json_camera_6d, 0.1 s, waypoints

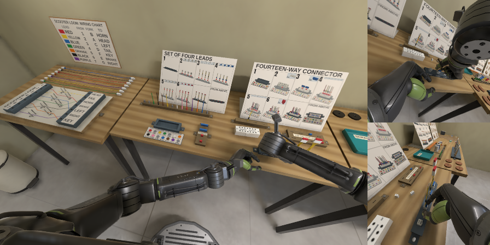R 418 121 657, 13 23 96, 97 18 -17, 8, tips 15 30 124, 16 62 125, 7 44 74, -10 40 67, -22 39 59. L 305 170 608, 92 35 19, -15 74 -65, 7, tips 15 -31 124, 15 -63 125, 7 -43 74, -10 -41 65, -21 -39 60. Base. Head 6 49. Camera 1427, 0 -66 -75
{"right": {"position": [0.418, 0.121, 0.657], "rotation": [0.215, -0.956, 0.201, 0.968, 0.182, -0.171], "gripper": 0.008, "thumb": [0.015, 0.030, 0.124], "index": [0.016, 0.062, 0.125], "middle": [0.007, 0.044, 0.074], "ring": [-0.010, 0.040, 0.067], "little": [-0.022, 0.039, 0.059]}, "left": {"position": [0.305, 0.170, 0.608], "rotation": [0.371, -0.570, -0.733, -0.149, 0.743, -0.653], "gripper": 0.007, "thumb": [0.015, -0.031, 0.124], "index": [0.015, -0.063, 0.125], "middle": [0.007, -0.043, 0.074], "ring": [-0.010, -0.041, 0.065], "little": [-0.021, -0.039, 0.060]}, "base": [0.000, 0.000, 0.000], "head": [0.104, 0.850]}

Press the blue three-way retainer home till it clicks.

{"right": {"position": [0.420, 0.130, 0.665], "rotation": [0.216, -0.955, 0.205, 0.969, 0.183, -0.169], "gripper": 0.009, "thumb": [0.015, 0.030, 0.124], "index": [0.015, 0.064, 0.126], "middle": [0.006, 0.044, 0.074], "ring": [-0.010, 0.040, 0.067], "little": [-0.021, 0.039, 0.059]}, "left": {"position": [0.305, 0.170, 0.608], "rotation": [0.371, -0.571, -0.733, -0.161, 0.737, -0.656], "gripper": 0.007, "thumb": [0.015, -0.031, 0.124], "index": [0.015, -0.063, 0.125], "middle": [0.006, -0.043, 0.074], "ring": [-0.010, -0.041, 0.065], "little": [-0.021, -0.039, 0.060]}, "base": [0.000, 0.000, 0.000], "head": [0.104, 0.850]}
